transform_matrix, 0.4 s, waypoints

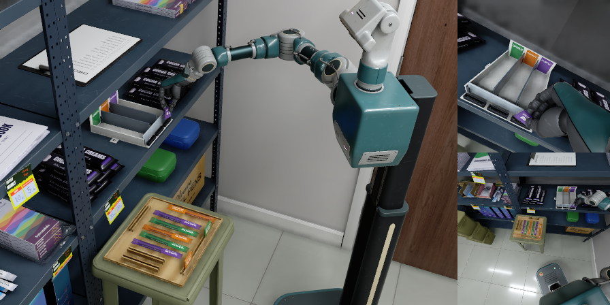R 570 -439 395, 13 20 -97, 86 -52 0, 0, tips 15 40 125, 24 55 125, 6 55 126, -10 41 59, -21 40 54. Base. Camera 695 1293 1536, -16 -78 -61, -99 16 5
matrix: 0.500 0.857 0.127 0.570 0.832 -0.515 0.205 -0.439 0.241 0.003 -0.971 0.395; gripper: 0.000; thumb: 0.015 0.040 0.125; index: 0.024 0.055 0.125; middle: 0.006 0.055 0.126; ring: -0.010 0.041 0.059; little: -0.021 0.040 0.054
base: 0.000 0.000 0.000

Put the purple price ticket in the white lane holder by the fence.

matrix: 0.450 0.877 0.166 0.573 0.863 -0.475 0.171 -0.439 0.229 0.066 -0.971 0.384; thumb: 0.016 0.047 0.123; index: 0.023 0.052 0.124; middle: 0.006 0.051 0.124; little: -0.021 0.040 0.053
